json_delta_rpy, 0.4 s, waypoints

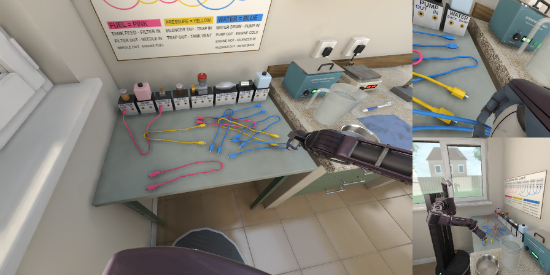R 538 -214 43, 6 25 -97, 96 -27 -1, 0, tips 15 32 91, 16 45 92, 5 38 53, -9 37 46, -19 36 43. Base. Head 14 52. Camera 124 16 534, 60 16 -79, 25 -97 0

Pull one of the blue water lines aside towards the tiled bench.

{"arm": {"position": {"x": 5.6, "y": -12.2, "z": -15.7}, "rotation": {"roll": -0.7, "pitch": 0.1, "yaw": -0.1}, "thumb": {"thumb_x": 1.0, "thumb_y": 11.3, "thumb_z": -6.2}, "index": {"index_x": 3.0, "index_y": -12.0, "index_z": -8.1}, "middle": {"middle_x": 0.0, "middle_y": 0.1, "middle_z": 0.2}, "ring": {"ring_x": -0.2, "ring_y": 0.2, "ring_z": 0.7}, "little": {"little_x": 0.9, "little_y": -0.2, "little_z": -0.3}}, "base": {"forward": -0.1, "left": 0.0, "turn_left": 0.0}}
